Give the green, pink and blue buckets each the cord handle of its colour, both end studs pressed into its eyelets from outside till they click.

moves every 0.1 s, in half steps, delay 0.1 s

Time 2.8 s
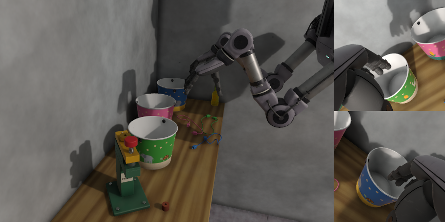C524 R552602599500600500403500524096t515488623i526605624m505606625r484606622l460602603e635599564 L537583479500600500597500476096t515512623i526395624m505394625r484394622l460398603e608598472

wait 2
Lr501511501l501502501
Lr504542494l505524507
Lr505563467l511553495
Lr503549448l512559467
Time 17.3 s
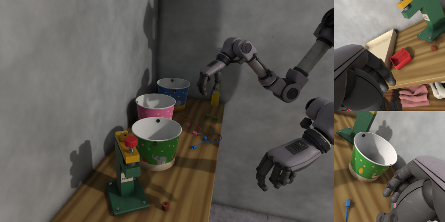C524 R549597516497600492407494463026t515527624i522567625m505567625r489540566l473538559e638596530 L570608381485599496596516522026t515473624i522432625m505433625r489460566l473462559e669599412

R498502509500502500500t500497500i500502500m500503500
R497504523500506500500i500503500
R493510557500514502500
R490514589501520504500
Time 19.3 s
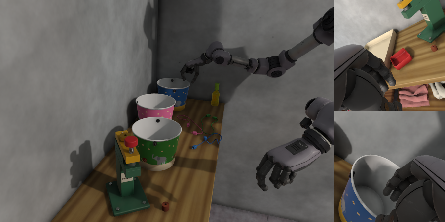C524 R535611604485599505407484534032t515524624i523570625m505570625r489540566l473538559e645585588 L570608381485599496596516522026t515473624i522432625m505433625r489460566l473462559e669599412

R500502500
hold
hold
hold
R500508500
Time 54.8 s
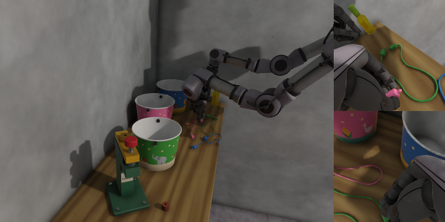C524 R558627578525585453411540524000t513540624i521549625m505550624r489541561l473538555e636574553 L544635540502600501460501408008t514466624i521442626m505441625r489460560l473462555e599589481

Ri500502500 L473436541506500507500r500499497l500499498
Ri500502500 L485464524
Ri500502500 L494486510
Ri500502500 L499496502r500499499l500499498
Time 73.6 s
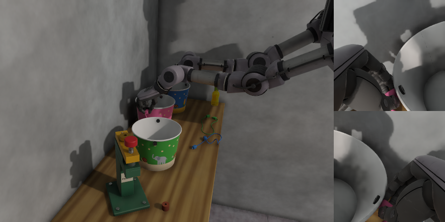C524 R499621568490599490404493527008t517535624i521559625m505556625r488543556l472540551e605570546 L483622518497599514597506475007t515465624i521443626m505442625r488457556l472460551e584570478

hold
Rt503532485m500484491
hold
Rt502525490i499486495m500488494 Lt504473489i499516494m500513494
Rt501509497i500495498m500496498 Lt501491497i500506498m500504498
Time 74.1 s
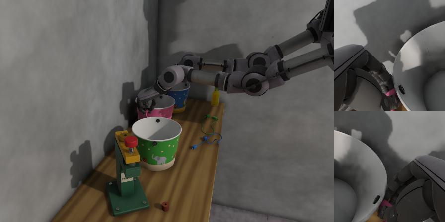C524 R499621568490599489404493526008t517535624i522559625m505556625r488543556l472540551e605570546 L483622517497599514597506475008t516465624i521442626m505442625r488457556l472460551e584570478

Rt501500500i500501500m500500499 Lt500501500i500500499m500499500
Rt500499500m500501500 Li500499500
Lm500499500
Rt499500500i500501500m500501500 Lt500500499i500499500
Rt500498500i500503500m500502500 Lt500502500i500498500m500497500
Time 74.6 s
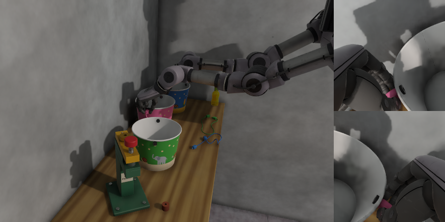C524 R499621568490599490404493526012t518533624i522561625m505558625r488543556l472540551e605570546 L483622517497599514597506475012t516467625i522440626m505440625r488457556l472460551e584570477

Rt499494500i501507500m500508500r500499503l500499502 Lt500506500i501492499m500493500r500501503l500501502
Rt498493500m500508500r500499505l500499504 Lt499507500i501492499m500492500r500502506l500501504
Rt498496500r500499505l500499504 Lt499505500m500495500r500503507l500501504
Ri500501500r500499505l500499505 Lt500501500i500498500m500499500r500501506l500501505
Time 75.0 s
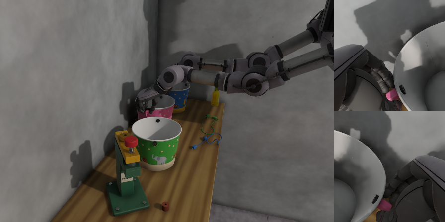C524 R499621568490599490404493527025t516527624i522567625m505566625r488542560l473539554e605570546 L483622517497599514597506475025t515474624i522433625m505433625r489459560l473461554e584570477

Rr500499504 Lr500500504l500501504
Rr500499504l500499503 Ll500501504
Rl500499502 Li500501500
R500498500 L500498498r500500501
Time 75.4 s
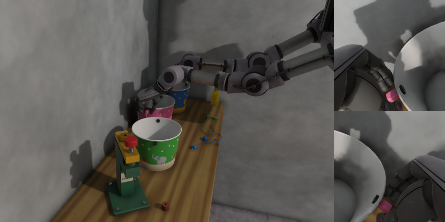C524 R499621568490599490404493527026t515526624i522568625m505567625r489541565l473538559e605570546 L483622517497599514597506475026t515474624i522432625m505433625r489460565l473462559e584570477

R501492504 L499492496
R501482506 L498482492
R504466507 L500464490
R508450506 L502452489
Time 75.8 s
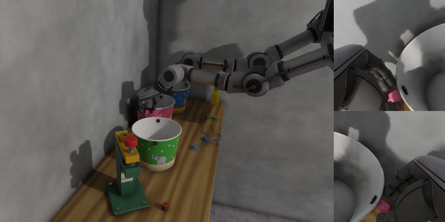C524 R500619569490599490404493527026t515526624i522568625m505567625r489540566l473538559e606570546 L483619516497599514597506475025t515474624i522433625m505433625r489460566l473462560e584571477

R516446500 L512448491
R523450494 L522450491
R523464493 L523462493
R515476494 L515478494
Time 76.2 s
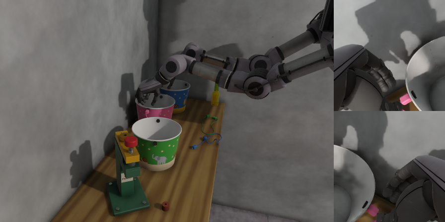C524 R503608569490599490404493527026t515526624i522568625m505567625r489540566l473538559e608574544 L486608514497599514597507475025t515474624i522433625m505433625r489460566l473462560e587574477

R506488499 L506488499
R502496500
hold
hold
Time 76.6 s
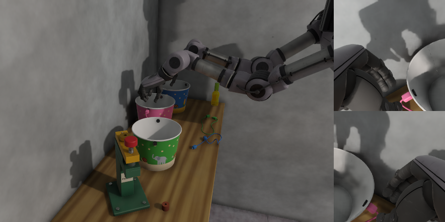C524 R505606569490599490404493527026t515526624i522568625m505567625r489540566l473538559e609574543 L487606513497599514597506475025t515474624i522433625m505433625r489460566l473462560e588575478

B500501500
B497508497
B493520492
B488534487
B485545483
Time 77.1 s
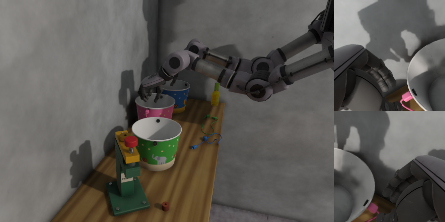C524 R506606567490599490404493527026t515526624i522568625m505567625r489540566l473538559e609574540 L487606512497599514596506474025t515474624i522433625m505433625r489460566l473462560e588575475

B482553480
B481557479
B481556479
B484550481
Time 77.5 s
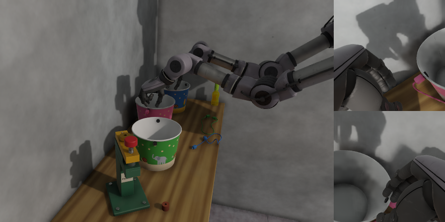C524 R511606551489599490406493533026t515526624i522568625m505567625r489540566l473538559e613574516 L489606497498599514595506468025t515474624i522433625m505433625r489460566l473462560e587575452

B487540484
B491528489
B495513495
hold
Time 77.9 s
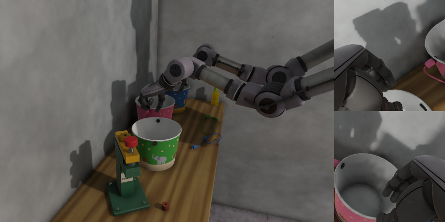C524 R514606541489599491408493537026t515526624i522568625m505567625r489540566l473538559e614574504 L490606488499599514593506464025t515474624i522433625m505433625r489460566l473462560e586575441

hold
hold
hold
hold
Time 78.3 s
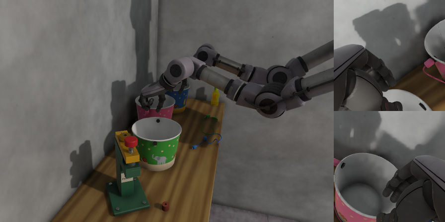C524 R514606542489599491407493537026t515526624i522568625m505567625r489540566l473538559e614574505 L490606489499599514593506465025t515474624i522433625m505433625r489460566l473462560e586575442

hold
R505504505500504500500
R513510509500512500500
R532524521500530498500
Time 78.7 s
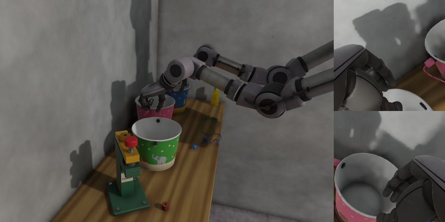C524 R515606542489599491408493539026t515526624i522568625m505567625r489540566l473538559e615575504 L490606489499599514593506465025t515474624i522433625m505433625r489460566l473462560e586575442

R551538531499546496500
R562546537499554496500
R565546538499556496500
R567546540499558496500
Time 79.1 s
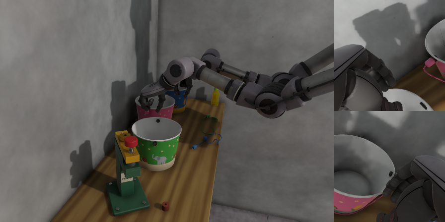C524 R525614549488599494426495567026t515526624i522568625m505567625r489540566l473538559e622583501 L490606489499599514593506464025t515474624i522433625m505433625r489460566l473462560e586575442

R569546539499560496500
R570546535501560496500
R571546532501560496500
R571544530500560498500
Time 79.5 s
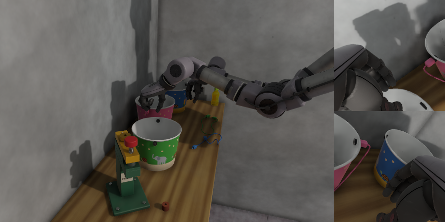C524 R540624558489599499462497592026t515526624i522568625m505567625r489540566l473538559e628589500 L490606489499599514593506464025t515474624i522433625m505433625r489460566l473462560e586575442

R571544530500560498500
R572542528499560496500
R570542525497558497500
R567540523497558497500
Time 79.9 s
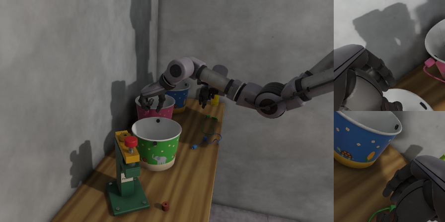C524 R553632564490600502499498600026t515526624i522568625m505567625r489540566l473538559e631591501 L490606489499599514593506464025t515474624i522433625m505433625r489460566l473462560e586575442

R569540523499560496500
R566538519500558498500
R558534517498552499500
R542524511498536499500
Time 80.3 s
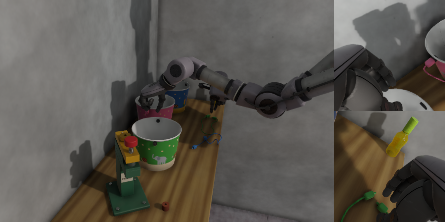C524 R569641569493600504545499589026t515526624i522568625m505567625r489540566l473538559e633592506 L490606489499599514593506465025t515474624i522433625m505433625r489460566l473462560e586575442

R522512507498520499500
R509506502
R500502500500502500500
hold
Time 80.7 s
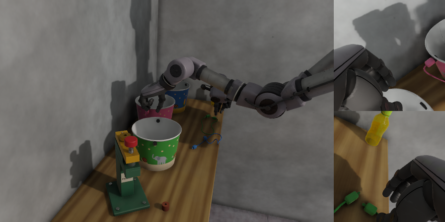C524 R574644571494600504557500582026t515526624i522568625m505567625r489540566l473538559e633592508 L490606489499599514593506465025t515474624i522433625m505433625r489460566l473462560e586575442

hold
R497504503
R492512508
R488524511
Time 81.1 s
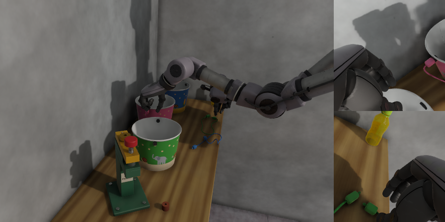C524 R573644571494600504557500582026t515526624i522568625m505567625r489540566l473538559e633592508 L490606489499599514593506465025t515474624i522433625m505433625r489460566l473462560e586575442

R488532509
R493532506
R497528503
R500518502
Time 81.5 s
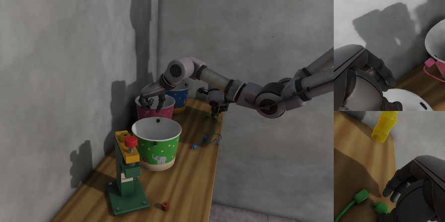C524 R571651572494600504557500582026t515526624i522568625m505567625r489540566l473538559e630589511 L490606489499599514593506465025t515474624i522433625m505433625r489460566l473462560e586575442

R500508500
R500502500
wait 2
Rt500503500i500497500m500498501
Rt500505500i500496500m500496500
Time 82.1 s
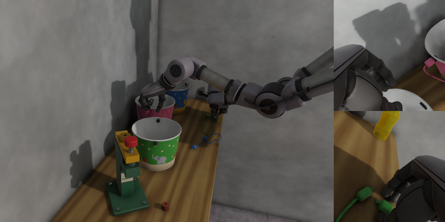C524 R571653573494600504557500582026t515526624i522568625m505567625r489540566l473538559e629589511 L490606489499599514593506465025t515474624i522433625m505433625r489460566l473462560e586575442

Ri500496500m500496500
Rt500504500i500496500m500495500
Rt500504500i500496500m500496500
Rt500504500i500496500m500496500
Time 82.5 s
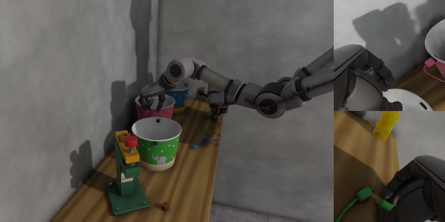C524 R571653573494600504557500582017t515531624i522563625m505563625r489540566l473538559e629589511 L490606489499599514593506465025t515474624i522433625m505433625r489460566l473462560e586575442

Rt500504500i500495500m500496500
Rt500499500i500499500m500496500
Rt500505498i500498499m500499499
Rt501514496i500495498m500496498r500500498l500500498
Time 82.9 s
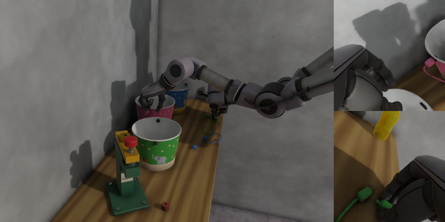C524 R571653573494600504557500582012t515532625i522560626m505559625r489540566l473538559e629589511 L490606489499599514593506465025t515474624i522433625m505433625r489460566l473462560e586575442

Rt502522492i499491496m500493496r500500497
Rt502521492i499490496m500492496r500500497l500500497
R500498500i499489496m500491496r500500497
R500492500r500500497l500500498
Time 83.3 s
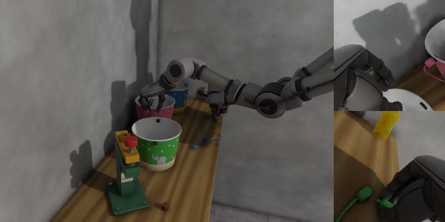C524 R571653572494600504557500582009t515536624i522560625m505559624r489540563l473538557e629589511 L490606489499599514593506465025t515474624i522433625m505433625r489460566l473462560e586575442

R497478495497500503500r500500497l500500498
R486456483491500506500r500500497l500500498
R469444464482498512500
R449444442472496519500t503519493r500501497l500501498
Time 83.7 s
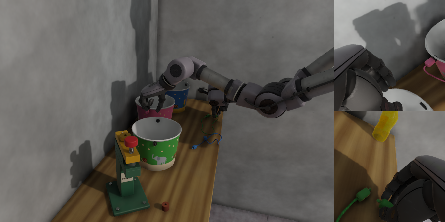C524 R570648571492600501557503582009t515536624i522560625m505559625r489541559l473538555e630589510 L490606489499599514593506465025t515474624i522433625m505433625r489460566l473462560e586575442

R439448426464496523500
R434448421460496524500
R434448421460496524500r500501499l500501498
R434450421461496526500
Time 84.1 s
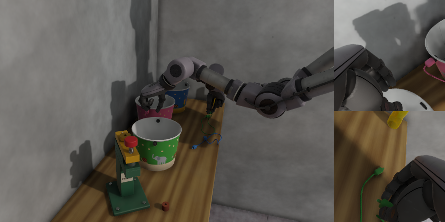C524 R558636555478595477552531579009t515536624i522560625m505559625r488541557l473538553e627587506 L490606489499599514593506465025t515474624i522433625m505433625r489460566l473462560e586575442

R432450420461494526500
R437454425462494523500
R448462438470496520500
R469478464480498511500
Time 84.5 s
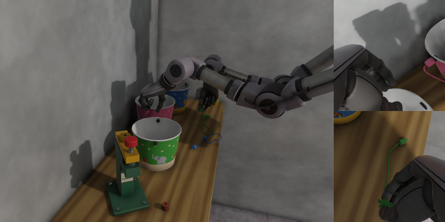C524 R544625537464579451541561568009t515536624i522560625m505559625r488542556l472539551e622583503 L490606489499599514593506465025t515474624i522433625m505433625r489460566l473462560e586575442

R486490485489500505500
hold
R500500500
hold
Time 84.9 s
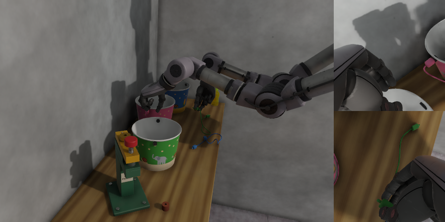C524 R539622532460572444538569562009t515536624i522560625m505559625r488542556l472539551e620581503 L490606489499599514593506465025t515474624i522433625m505433625r489460566l473462560e586575442

hold
hold
hold
R500502500
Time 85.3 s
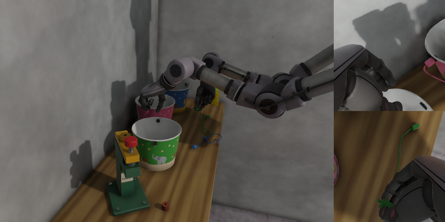C524 R539622532460572444538569562009t515536624i522560625m505559625r488542556l472539551e620581503 L490606489499599514593506465025t515474624i522433625m505433625r489460566l473462560e586575442

hold
hold
R500500502
hold
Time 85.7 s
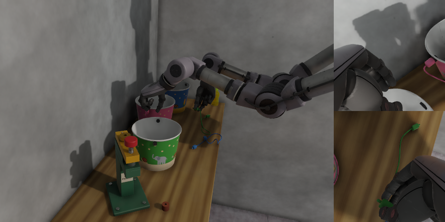C524 R539622532460572444538569562009t515536624i522560625m505559625r488542556l472539551e620582503 L490606489499599514593506465025t515474624i522433625m505433625r489460566l473462560e586575442

hold
B499497493
B498493479
B496488464
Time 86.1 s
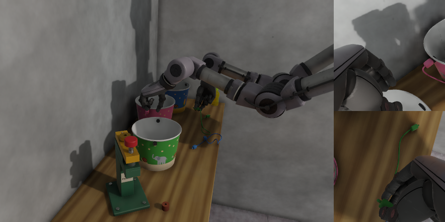C524 R542622535459572444539569561009t515536624i522560625m505559625r488542556l472539551e623581506 L492606493499599514592506462025t515474624i522433625m505433625r489460566l473462560e587575444

B494485451
B492481440
B491479431
B491477427
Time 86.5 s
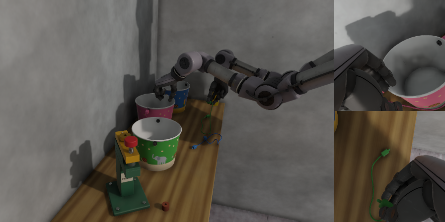C524 R562622557451572451547569555009t515536624i522560625m505559625r488542556l472539551e634582514 L506606523501599514586506449025t515474624i522433625m505433625r489460566l473462560e592575458

B491477427
B491478427
B491479432
B492482442
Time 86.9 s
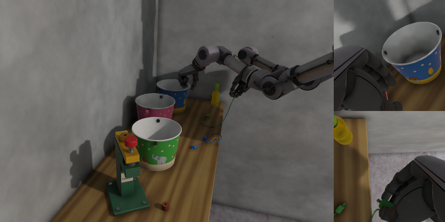C524 R602622588441572464559569542009t515536624i522560625m505559625r488542556l472539551e664582529 L539606568504599513572506430025t515474624i522433625m505433625r489460566l473462560e608575486

B494485453
B496490465
B498494479
hold
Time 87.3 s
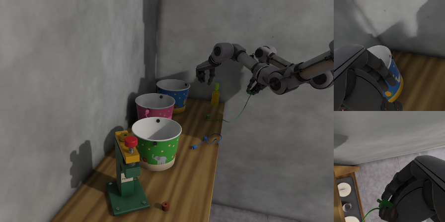C524 R621622597437572471563569535009t515536624i522560625m505559625r488542556l472539551e676582532 L557606584506599513564506423025t515474624i522433625m505433625r489460566l473462560e616575495

hold
hold
R500500500
hold
